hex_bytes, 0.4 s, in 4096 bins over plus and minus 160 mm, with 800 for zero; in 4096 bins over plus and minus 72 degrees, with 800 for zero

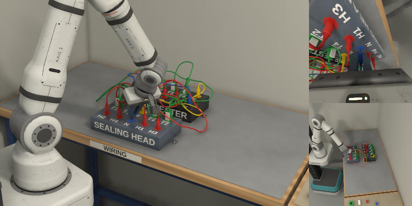R -56 717 1426, -28 83 48, -87 -1 -50, 11. Base. Camera 805, 1 43 90, 100 -2 0

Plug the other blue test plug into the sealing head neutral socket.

836800856800800800FF2800800800
